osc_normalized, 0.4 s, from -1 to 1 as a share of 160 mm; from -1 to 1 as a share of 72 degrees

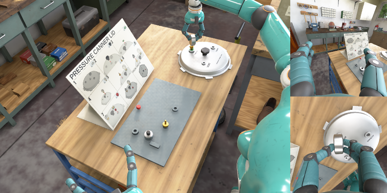R 527 -556 976, -1 -1 -100, -82 -58 1, 16, tips 0 -17 145, 12 16 146, -12 16 146. L 451 288 1182, 88 -47 -7, -47 -88 2, 126, tips 0 75 145, 12 -74 147, -12 -74 147. Base. Camera 211 446 1709, 35 -56 -75, -88 -47 -7

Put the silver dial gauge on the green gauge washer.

[0.003, -0.001, -0.018, 0.000, 0.000, 0.000, 0.98, 0.000, 0.000, 0.000, 0.000, 0.000, 0.000, 0.000, 0.000, 0.000, 0.000, 0.000, 0.000, 0.000, 0.000, 0.000, -1.00, 0.000, 0.000, 0.000, 0.000, 0.000, 0.000, 0.000, 0.000, 0.000, 0.000, 0.000, 0.000]
